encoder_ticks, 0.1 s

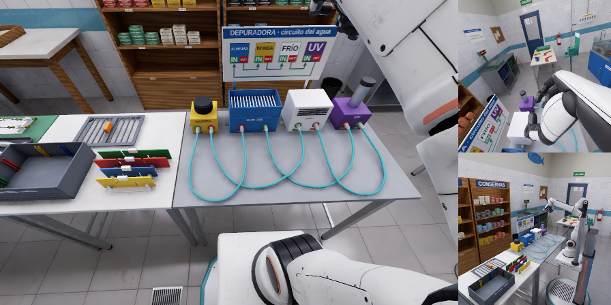R joints -11 -21 95 -82 97 96, 523 -115 550, 72 -15 -67, -19 -98 0, 16, tips 24 40 155, 24 93 156, 9 61 105, -14 57 94, -31 56 84. Torso joints 478. Base. Head -2 52. Camera 15 154 688, 62 -2 -79, -3 -100 0
1924,1808,3134,1119,3146,3144,16,24,40,155,24,93,156,9,61,105,-14,57,94,-31,56,84,478,0,0,2048,2025,2639

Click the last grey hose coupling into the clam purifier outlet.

done
